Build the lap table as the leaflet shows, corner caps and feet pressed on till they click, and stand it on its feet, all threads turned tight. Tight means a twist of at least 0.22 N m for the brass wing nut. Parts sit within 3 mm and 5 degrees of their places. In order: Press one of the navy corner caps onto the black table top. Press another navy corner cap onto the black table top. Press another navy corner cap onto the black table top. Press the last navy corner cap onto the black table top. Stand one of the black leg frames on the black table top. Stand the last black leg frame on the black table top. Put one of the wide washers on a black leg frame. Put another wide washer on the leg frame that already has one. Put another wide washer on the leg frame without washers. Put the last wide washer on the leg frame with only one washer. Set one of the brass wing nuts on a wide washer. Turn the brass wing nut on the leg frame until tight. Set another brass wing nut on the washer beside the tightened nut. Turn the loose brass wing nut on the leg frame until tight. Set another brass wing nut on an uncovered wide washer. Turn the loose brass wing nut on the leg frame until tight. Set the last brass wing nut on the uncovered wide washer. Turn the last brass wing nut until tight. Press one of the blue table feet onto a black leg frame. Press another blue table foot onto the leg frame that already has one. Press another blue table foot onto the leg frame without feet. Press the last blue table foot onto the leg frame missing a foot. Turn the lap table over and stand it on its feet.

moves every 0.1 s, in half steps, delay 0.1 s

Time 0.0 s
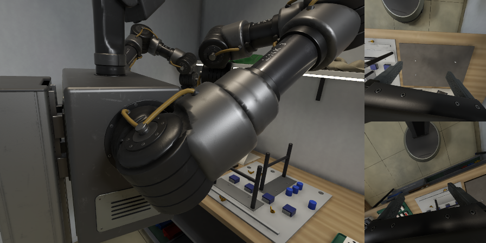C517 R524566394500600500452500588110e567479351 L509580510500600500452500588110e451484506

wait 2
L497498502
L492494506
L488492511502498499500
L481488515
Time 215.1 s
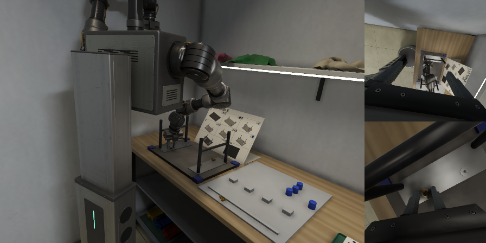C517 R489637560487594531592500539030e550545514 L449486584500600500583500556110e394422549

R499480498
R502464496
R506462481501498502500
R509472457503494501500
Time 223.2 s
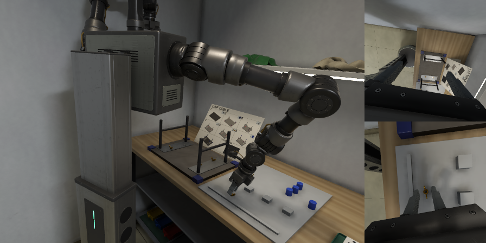C517 R562638453475594522567500574030e601522406 L449486584500600500583500556110e394422549

hold
R498506501
R497512502
R497514502
R500512500500500500492
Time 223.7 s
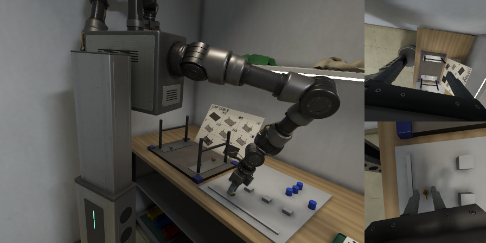C517 R562639453475594522567500574030e602523407 L449486584500600500583500556110e394422549

R500508500
R500506500
hold
hold
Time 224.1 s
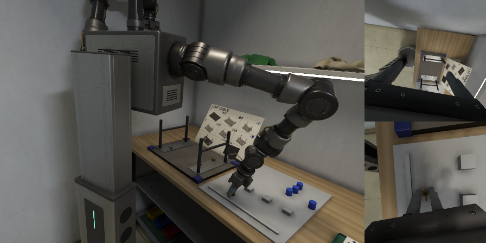C517 R562641453475594522567500574022e602524408 L449486584500600500583500556110e394422549

hold
R500498500500500500478
hold
hold
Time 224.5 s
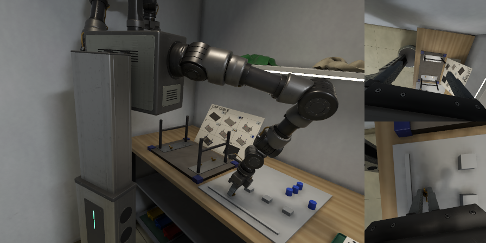C517 R562641453475594522567500574013e602524408 L449486584500600500583500556110e394422549

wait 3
R498482501
R496462505
R489444527503496501500
R480436555507492503500
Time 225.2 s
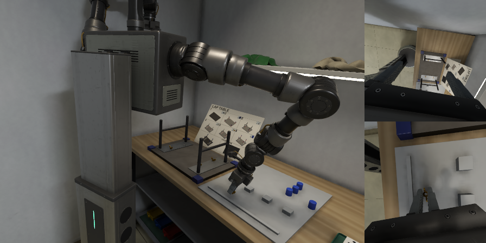C517 R562637454475594522567500574013e602522406 L449486584500600500583500556110e394422549

R468432580508488504500
R462434597509488506500
R461432602511488505500
R460430603511486505500e516500569
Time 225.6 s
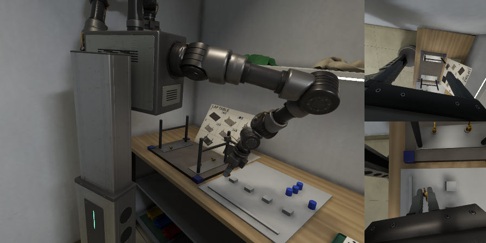C517 R556624469471592526562497579013e603520410 L449486584500600500583500556110e394422549

R459430599511486505500e515492582
R459434599509488503500e514492590
R457444603507488503500
R455460607504486502500
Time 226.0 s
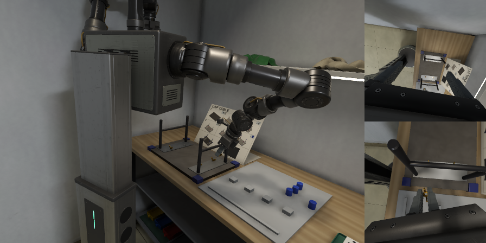C517 R548609490466589530554493584013e607519426 L449486584500600500583500556110e394422549

R453482611503486501500
R452502609502488499500
R449518609499488498500
R450530607498488497500
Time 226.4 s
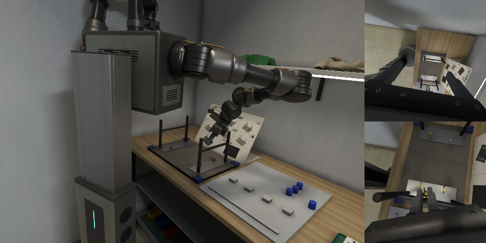C517 R539605513463588528546491589013e606521452 L449486584500600500583500556110e394422549

R452538606495490496500e446518632
R451540605494490495500
R449540606494490495500
R449542606494492495500
